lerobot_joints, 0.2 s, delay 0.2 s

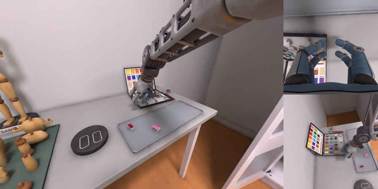R joints -37 12 99 11 45 -110, 743 383 62, 25 36 -90, -77 63 3, 25, tips 18 -20 147, 18 20 147, -18 20 147, -18 -20 146. Torso joints 26. Base. Head 18 24. Camera 300 219 303, 87 29 -40, 31 -95 0
{"j1.pos": -36.5, "j2.pos": 12.1, "j3.pos": 98.5, "j4.pos": 11.0, "j5.pos": 45.1, "j6.pos": -110.0, "grip.pos": 20, "thumb_x.pos": 18.5, "thumb_y.pos": -20.3, "thumb_z.pos": 146.9, "index_x.pos": 18.4, "index_y.pos": 20.3, "index_z.pos": 146.7, "middle_x.pos": -18.4, "middle_y.pos": 20.2, "middle_z.pos": 146.5, "ring_x.pos": -18.4, "ring_y.pos": -20.0, "ring_z.pos": 146.4, "t1.pos": 26.3, "forward.pos": 0.0, "left.pos": 0.0, "turn_left.pos": 0.0, "pan.pos": 18.2, "tilt.pos": 23.7}

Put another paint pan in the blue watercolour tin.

{"j1.pos": -44.8, "j2.pos": 1.9, "j3.pos": 111.6, "j4.pos": 6.9, "j5.pos": 41.3, "j6.pos": -102.6, "grip.pos": 20, "thumb_x.pos": 18.5, "thumb_y.pos": -20.3, "thumb_z.pos": 146.9, "index_x.pos": 18.4, "index_y.pos": 20.4, "index_z.pos": 146.6, "middle_x.pos": -18.4, "middle_y.pos": 20.6, "middle_z.pos": 146.6, "ring_x.pos": -18.4, "ring_y.pos": -19.4, "ring_z.pos": 145.9, "t1.pos": 26.3, "forward.pos": 0.0, "left.pos": 0.0, "turn_left.pos": 0.0, "pan.pos": 18.2, "tilt.pos": 23.7}
